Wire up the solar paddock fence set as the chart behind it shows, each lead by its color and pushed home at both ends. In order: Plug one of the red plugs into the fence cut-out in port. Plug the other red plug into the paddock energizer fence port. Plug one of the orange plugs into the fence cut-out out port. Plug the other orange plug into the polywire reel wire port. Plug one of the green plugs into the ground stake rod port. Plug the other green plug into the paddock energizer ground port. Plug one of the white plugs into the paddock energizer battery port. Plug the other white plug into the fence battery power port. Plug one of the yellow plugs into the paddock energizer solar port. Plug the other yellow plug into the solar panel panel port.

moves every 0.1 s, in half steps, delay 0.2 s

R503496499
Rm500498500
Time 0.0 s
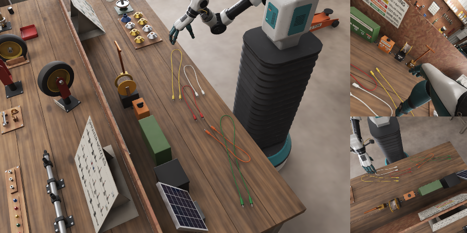C551 R500753595500600500406500467096t515488623i521606624m504606625r487607622l472604602e552765644

Ri498500500m500481499r500489501l500498501
Ri496500500m500456485r500458494l502476507
Ri495500500m502444462r502436467l506446496
Rm502458456r503448447l507438468
Ri498500500m502481468r502475456l504462454
Rl502488462
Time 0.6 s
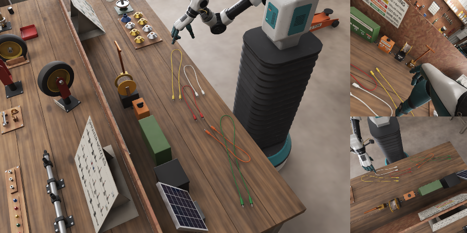C551 R500753595500600500406500467073t515488623i516605624m505548592r489543592l477551598e552765644

Rm500499494l500500484
Rm500500495r500501495l501500495
R503492497
R503476497e501480503
R503458497l500500499e503462503
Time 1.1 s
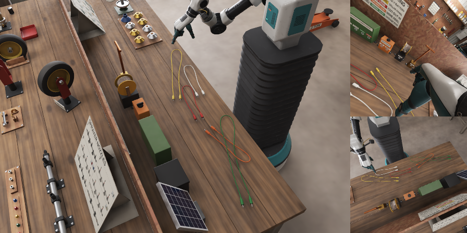C551 R500753595500600500406500467072t515488623i516605624m506543575r490540567l479539560e552765644

R503444499e504448506
R503452499e506450507
R503464499e508462508
R503480499
hold
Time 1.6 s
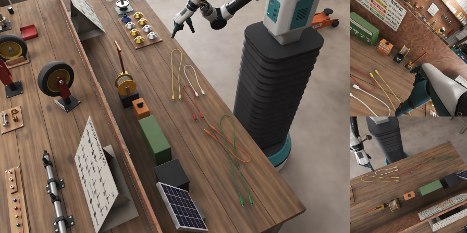C551 R500742595500600500406500467072t515488623i516605624m506543574r490540566l479539560e552754644

hold
hold
hold
R503496497
hold
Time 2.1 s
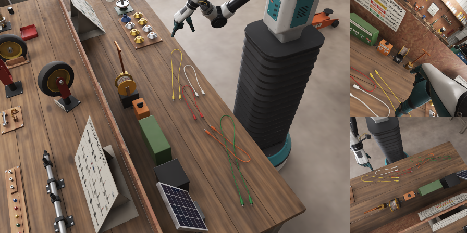C551 R500742595500600500406500467072t515488623i516605624m506543574r490540566l479539560e553754644

R502496494497500501500
R502496490496500500500
R501498483489502500500
R502498475485502500500
R503498467479504498500
R504496460473504497500
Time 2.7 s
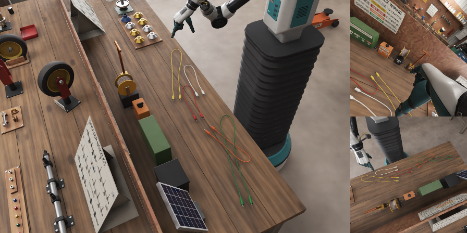C551 R500742592500600493405498468072t515488623i516605624m506543574r490540566l479539560e553754643

R504494454467504495500
R504490448461504495500
R507488442456506492500
R508484438451508488500
R511478437444510483500
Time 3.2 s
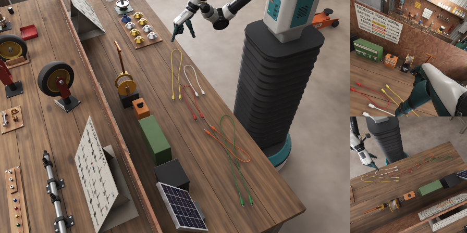C551 R500741579504594465404494473072t515488623i516605624m506543574r490540566l479539560e556757642

R512470436439510479500
R514464436434512472500
R511456442429512468500
R508450449425514462500
R504442458422514454500
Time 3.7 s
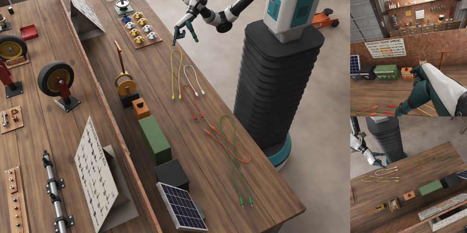C551 R503732562514562422401502484072t515488623i516605624m506543574r490540566l479539560e561761640

R500436470416514448500
R491434485412514442500
R482436501410514436500
R471438518407514431500
R459446537404514428500
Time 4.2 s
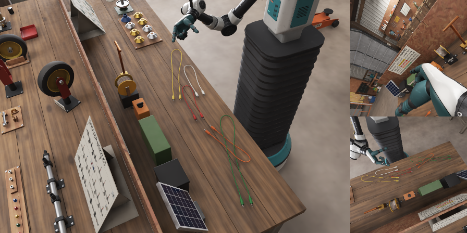C551 R501715556514488402408535482072t515488623i516605624m506543574r490540566l479539560e567766638

R450454557402514424500
R442466578399512425500
R438478598395508424500
R437492615396506428500
R441502627398506434500
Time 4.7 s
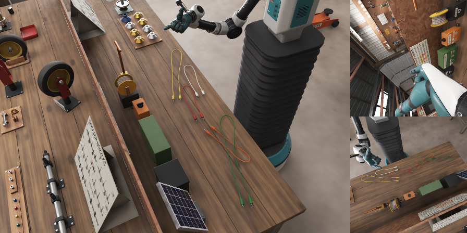C551 R486703573474421444437558448072t515488623i516605624m506543574r490540566l479539560e575770638

R446514629404504438500
R452522625410502445500
R456532620415502449500
R458546612418504448500
R461558603421504450500
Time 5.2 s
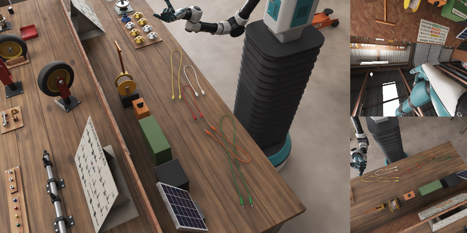C551 R471707608431428511459526412072t515488623i516605624m506543574r490540566l479539560e580771645

R465566594423504451500
R472576584426506450500
R478584573429506451500
R484588560433506453500
R489590552437508454500
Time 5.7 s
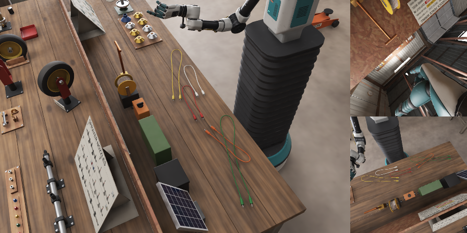C551 R461728632412483544459484410072t515488623i516605624m506543574r490540566l479539560e583770652

R498588542439508453500
R503590534446510454500
R509584525449510457500
R514580519454510459500
R519574512458508461500
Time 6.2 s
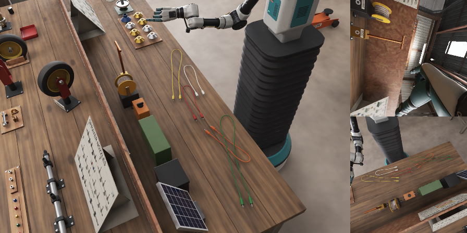C551 R460753643419539544442461428072t515488623i516605624m506543574r490540566l479539560e584769659

R520568508463508463500
R522558505466508466500
R521552502471508471500
R522544500476508475500
R520538500480506476500
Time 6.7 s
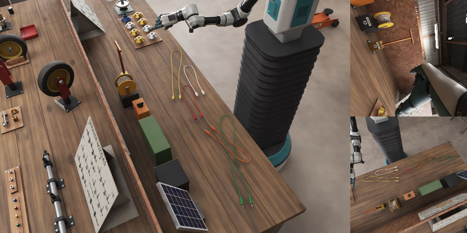C551 R466772645439573531426461446072t515488623i516605624m506543574r490540566l479539560e586768664

R518530499484506480500
R514520497486504486500
R512514496491504490500
R507506499494502493500
hold
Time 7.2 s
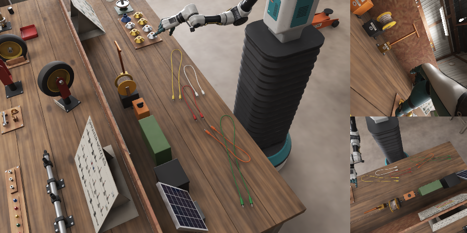C551 R470780645452585522418466454072t515488623i516605624m506543574r490540566l479539560e587767666

R501498498
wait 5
R503494497
hold
hold
hold
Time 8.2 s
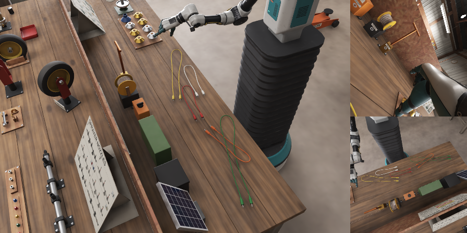C551 R471780645454586521417466455072t515488623i516605624m506543574r490540566l479539560e587767666

R522508505494508493500t500509501i500491501
R547522513488518486500t500512501i500489501
R573538522481528479500t500513501i500487501
R587544530475534477500t500510497i499487491
R591548531471536477500t500511491i500486486
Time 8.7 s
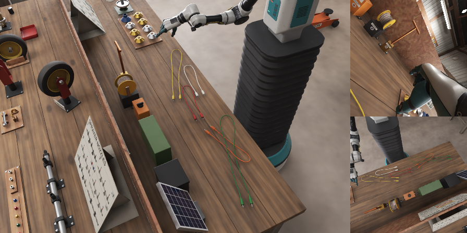C551 R476784646460590520412469463057t515497624i516596625m506543574r490540566l479539560e592767669

R589546531469534481500t501513483i501488483
R582544528470532483500t500510485i501490490
R578542526472530484500t500511490i501490496
R574540524473528487500t500511496i501489499
R571538523474528489500t502511499i501495500
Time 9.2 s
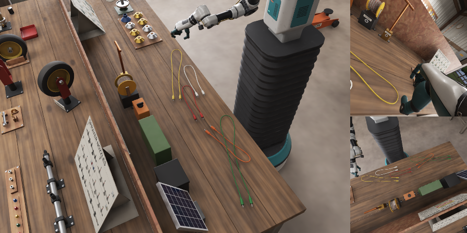C551 R499796654480598505402480497029t516515608i516575608m506543574r490540566l479539560e607758686

R567536521475526492500t502508500i501495500
R565534521474526494500t500500499i501496498r500500499l500500499
R562532522476524494500t499497500i500497500r500501500l501500500
R561532521476524496500t500499500
R557532519476522496500t501502500l500500501
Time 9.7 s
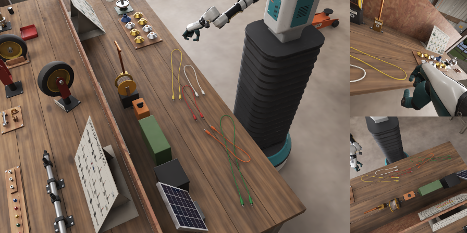C551 R516805659486598487403489522013t517526606i518565607m506543574r490540566l478539559e617744699

R558532518477522499500t501504500
R558532518478522500500t500506498i501494497m500500499r500500499l500500499
R556530517478520500500t500502500i500500499m500500501r500499500l501500500
R544524514482516501500i500501500m500500501
R531518509487512501500
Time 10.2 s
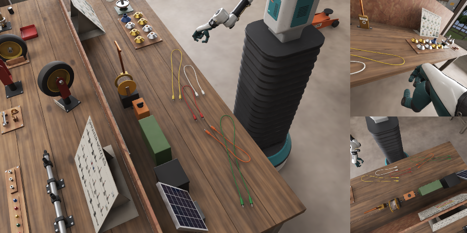C551 R531813664483594471409497542008t517530605i518562607m506543573r490541566l479539559e625734704

R516510502492508499500
R504504500496504498500
R499498497
hold
hold
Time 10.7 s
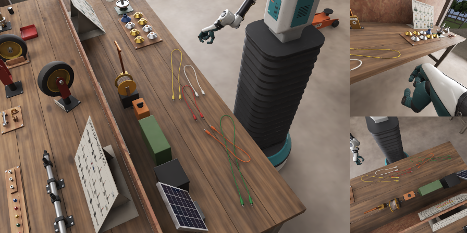C551 R537817666481591464413500549010t518529606i518565607m506543575r490540566l479539560e627732704

hold
hold
hold
R495500496
hold
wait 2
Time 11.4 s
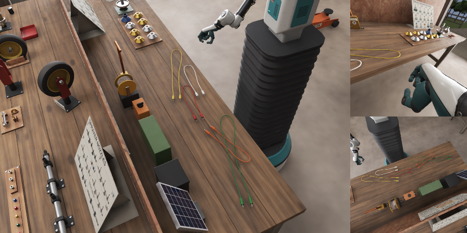C551 R536817665481591464413500548010t518529606i518565607m506543575r490540566l479539560e627733704

hold
B501502506
B504507516
B507512529
B510517540
B512521550
B514526559
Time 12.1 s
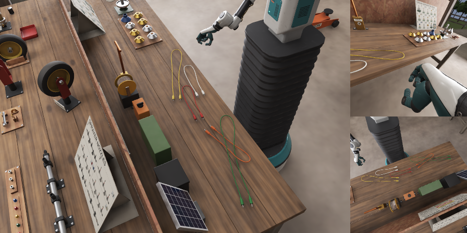C551 R532817657483591463410500543010t518529606i518565607m506543575r490540566l479539560e618733699

B516529567
B517532574
R500498496 B517533578
B518535582
B518535583
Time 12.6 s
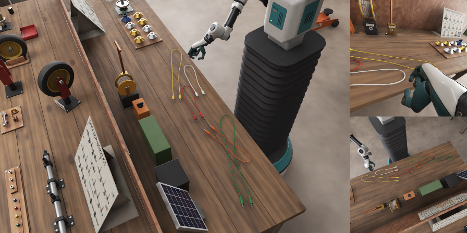C551 R517817616492591460402500521010t518529606i518565607m506543575r490540566l479539560e590733676

B518535581
B518534577
B517531572
B515528566
B513525558
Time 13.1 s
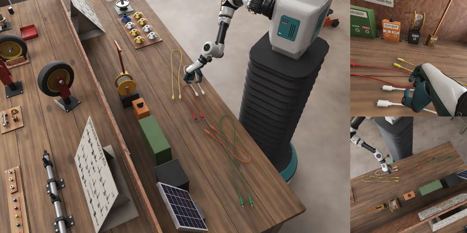C551 R513817563503591460400500493010t518529606i518565607m506543575r490540566l479539560e566733643

B511521549
B509516539
B507511527
B504506515
hold
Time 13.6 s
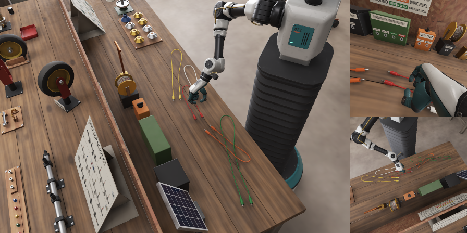C551 R518817531511591461403500475010t518529606i518565607m506543575r490540566l479539560e557732621

hold
hold
hold
hold
hold
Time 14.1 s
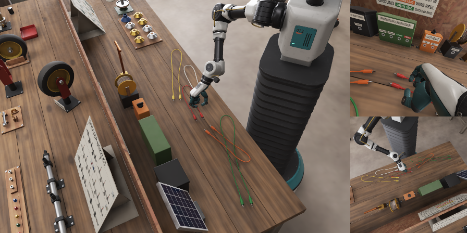C551 R519817528511591461404500473010t518529606i518565607m506543575r490540566l479539560e556732619

hold
hold
hold
hold
hold
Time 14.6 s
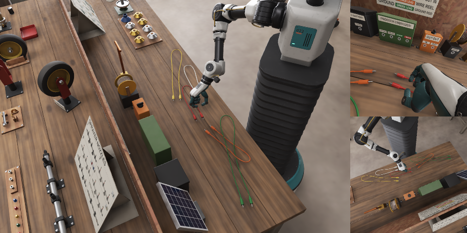C551 R519817528511591461404500473010t518529606i518565607m506543575r490540566l479539560e556733619

hold
R508518482500498500500
R515536465500496500500
R518540456
R515528463
R508516475
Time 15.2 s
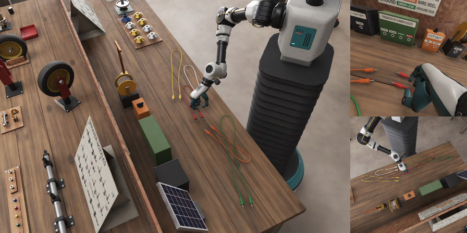C551 R520822524512591461404500472010t518529606i518565607m506543575r490540566l479539560e569746616

R504510486
R500506494
hold
R501498498
hold
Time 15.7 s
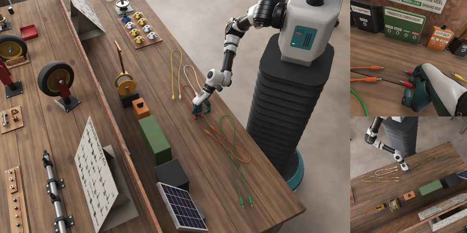C551 R522825520512591461404500471010t518529606i518565607m506543575r490540566l479539560e574752612

hold
hold
hold
R501500498
R501502498
R501504498
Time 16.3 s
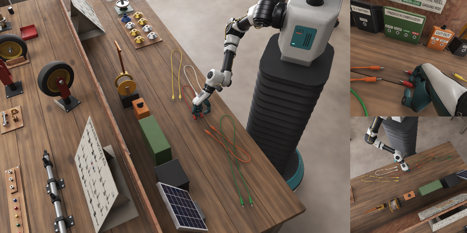C551 R522825520512591461404500471010t518529606i518565607m506543575r490540566l479539560e574752612

R502504496
R502504496
R501504498
R501504498
R501504498
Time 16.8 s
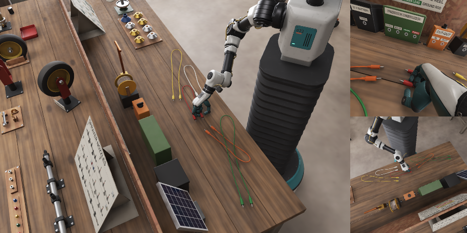C551 R522827520512591461404500471010t518529606i518565607m506543575r490540566l479539560e575753611

R501498498
Ri500500501
Rt499499501
hold
hold
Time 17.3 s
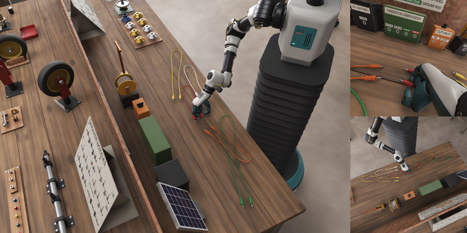C551 R522827520512591461404500471010t518529606i518565608m506543575r490540566l479539560e575753611

hold
R501500498i499500500
R501502498501498503500t500505500i500495500
hold
Ri501495500
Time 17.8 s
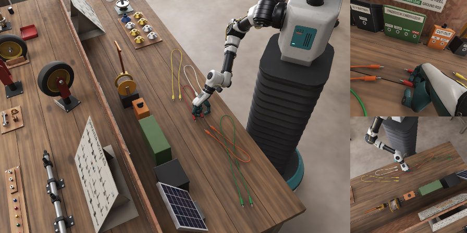C551 R522827520512591461404500471010t517529606i518564608m506543574r490540566l479539560e575753611

R501502498i501495500
Ri501495500
Rt500502500i500499500
Rt500500499i500498498m500500499r500501499l500500499
Rt500503498i500495497m500500497r500500497l500500498
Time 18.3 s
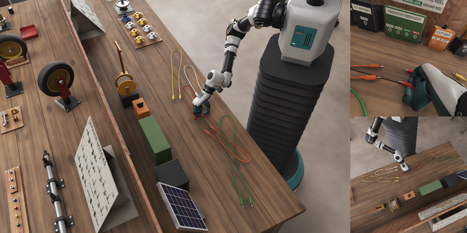C551 R522827520511592461404499470002t518533606i519558608m506543574r490540566l479539560e575753611

R502502496t500506497i501492496l500500497
Ri501493497m500500497r500500497
Rt500507497i501493497m500500497r500500497l501501497
Rm500500497r500500497
Rt500507497i501492497m500500497r500500497l501501498
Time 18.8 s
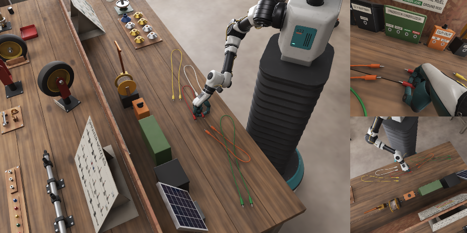C551 R522827520511592461404499471001t518534605i519557607m506543570r490540563l479539556e575754611

Rm500500497r500500497l500500498
R501488498
R501464498m500500497r500501497l500500498
R492444499501510498500t500506498i501493497m500500497l500501498
R474436500501526498500t501503499i501496498
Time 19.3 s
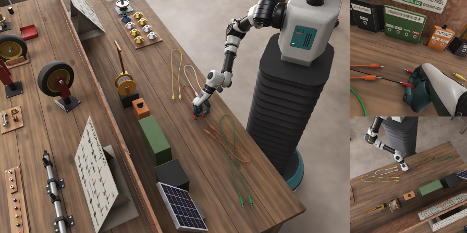C551 R522825520511592461404499471000t518535605i518557608m506543566r490540559l479540553e574752613

R456442501501542498500m500501498r500501499l500501499
R445454501503552499500t501504498i501495497l500501499
R441464501503560497500t500505498i501494497m500502499r499501499
R439472501503560497500t500506497r499501499
R436476502503562497500i501493496r499502499
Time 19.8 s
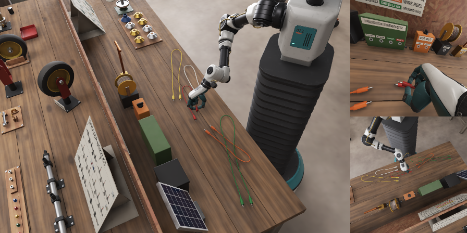C551 R511813521500592460400502505002t518534606i518557608m506545563r490541557l478542551e564748612

R436480502503562497500t501507496i502492495
R435482501502562496500
R435486501502562496500t501508497i502491496
R433488500502562494500
R433492500502560494500
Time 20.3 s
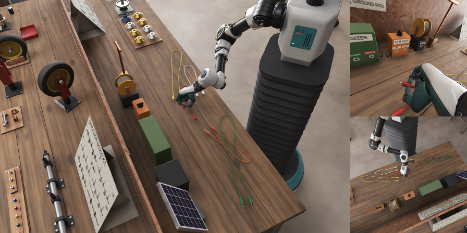C551 R494808523483592466416505554002t518535605i519557608m506545563r490543556l478542551e559757598

R432494498502560496500
R432498498499560497500i500493496
R432506496499558497500i500492495
R434520496499550497500i501493496
R445534492501536498500i502492496
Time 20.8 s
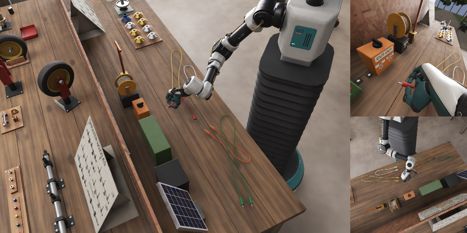C551 R477808523472593477453508588002t517534606i518556608m506545563r490543556l478542551e551763576

R459548489501518498500t502509496
R476542490i501492495
R492524494
hold
Rt501506497i501494497
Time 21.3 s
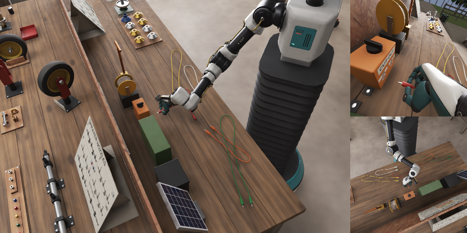C551 R467817522471594482469508595002t518534606i519556608m506545563r490543556l478542551e549764560

Rt501504498i501496498
Rm500499501
Rr500500501l500500501
hold
hold
hold
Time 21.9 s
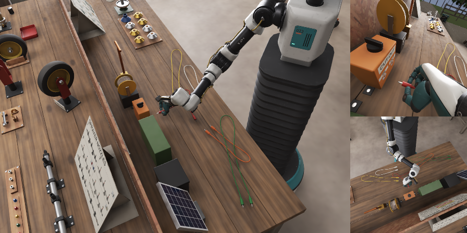C551 R467817522470594482468508594002t518534606i519557608m506544564r490543557l478542552e550764560

hold
R501494503
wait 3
R487498495498498506500
R472498490496496509500
R462496486496496509500
